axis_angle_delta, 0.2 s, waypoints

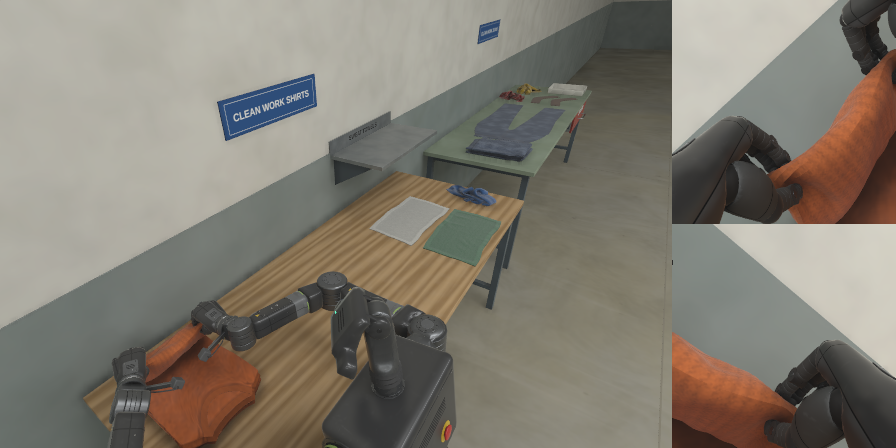R 686 44 193, 67 -1 -74, 74 -2 67, 11, tips 15 23 124, 21 49 125, 4 49 125, -13 47 121, -28 91 109. L 692 227 193, 59 -20 -78, -66 44 -61, 9, tips 18 -34 124, 20 -59 126, 4 -58 125, -13 -53 122, -28 -54 109. Base. Camera -178 440 1045, 52 -67 -53, -81 -58 -5

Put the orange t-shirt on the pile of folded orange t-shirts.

right position: -1.9 0.1 -1.6; rotation: -0.11 0.99 0.00 3.1; gripper: 0.0; thumb: 0.1 1.4 -0.3; index: 0.0 -0.6 -0.3; middle: 0.0 -0.5 -0.2; ring: 0.0 0.0 0.1; little: 0.0 0.0 0.0
left position: -2.0 0.0 -1.7; rotation: 0.06 1.00 0.00 3.1; gripper: 0.0; thumb: -0.2 -1.2 -0.4; index: 0.0 0.7 -0.2; middle: 0.0 0.4 -0.1; ring: 0.1 0.1 0.0; little: 0.0 0.0 0.0
base: 0.0 0.0 0.0
